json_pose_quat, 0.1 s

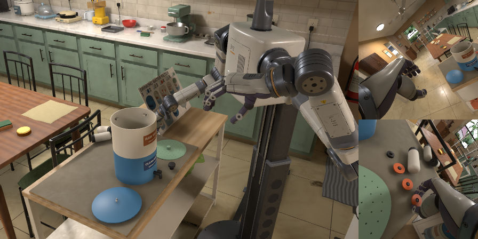R 367 -461 829, -2 -9 -100, 97 -25 0, 29, tips 15 26 124, 24 69 125, 6 70 125, -10 40 61, -21 40 55. L 394 429 1432, 30 -28 -91, -66 63 -41, 50, tips 15 -14 125, 21 -79 125, 4 -79 125, -13 -80 121, -27 -82 110. Base. Camera 707 1023 1776, -28 -83 -49, -95 31 3
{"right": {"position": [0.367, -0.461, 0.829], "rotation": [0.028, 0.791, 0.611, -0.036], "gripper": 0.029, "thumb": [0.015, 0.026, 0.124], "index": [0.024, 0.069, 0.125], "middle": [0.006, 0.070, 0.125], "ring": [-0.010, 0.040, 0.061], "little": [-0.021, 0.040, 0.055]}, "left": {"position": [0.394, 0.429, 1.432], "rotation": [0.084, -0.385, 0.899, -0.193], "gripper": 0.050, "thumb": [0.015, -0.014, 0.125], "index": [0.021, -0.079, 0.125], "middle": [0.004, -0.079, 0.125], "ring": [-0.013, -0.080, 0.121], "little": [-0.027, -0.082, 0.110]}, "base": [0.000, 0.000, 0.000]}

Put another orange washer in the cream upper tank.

{"right": {"gripper": 0.015, "thumb": [0.015, 0.032, 0.123], "index": [0.024, 0.066, 0.125], "middle": [0.006, 0.067, 0.124], "ring": [-0.010, 0.040, 0.059], "little": [-0.021, 0.039, 0.054]}, "left": {"ring": [-0.013, -0.080, 0.122]}}
